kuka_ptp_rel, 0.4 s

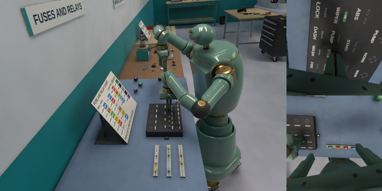R joints 140 18 -92 100 -92 114 -134, 411 -27 257, 0 0 -100, 0 -100 0, 110. L joints 88 44 -68 125 134 -132 21, 428 171 56, 0 -1 -100, 96 -27 0, 4. Torso joints 214. Base. Camera 724 1247 765, -11 -87 -48, -98 17 -8

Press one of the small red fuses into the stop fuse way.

R: PTP_REL {A1 0.75, A2 3.16, A3 -0.63, A4 1.34, A5 -0.07, A6 0.96, A7 -2.29}
L: PTP_REL {A1 -0.04, A2 -0.11, A3 -0.11, A4 -0.05, A5 -0.15, A6 0.03, A7 0.03}
L: GRIP(19.2)
